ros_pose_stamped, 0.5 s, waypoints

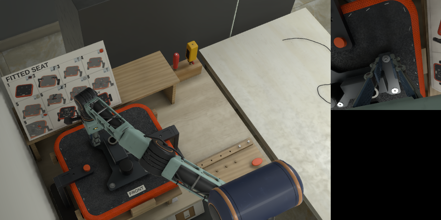R 619 324 270, 0 0 -100, 100 1 0, 26. Base. Camera -265 526 1865, 46 -27 -84, -47 -88 3
pose: {position: {x: 0.6187, y: 0.3242, z: 0.2700}, orientation: {x: -0.704, y: -0.711, z: 0.001, w: 0.001}}
gripper: {position: 0.0256}
base: {forward: 0.0000, left: 0.0000, turn_left: 0.000}

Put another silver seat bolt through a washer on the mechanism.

pose: {position: {x: 0.6140, y: 0.3153, z: 0.3050}, orientation: {x: -0.707, y: -0.707, z: -0.001, w: 0.000}}
base: {forward: 0.0000, left: -0.0002, turn_left: -0.001}
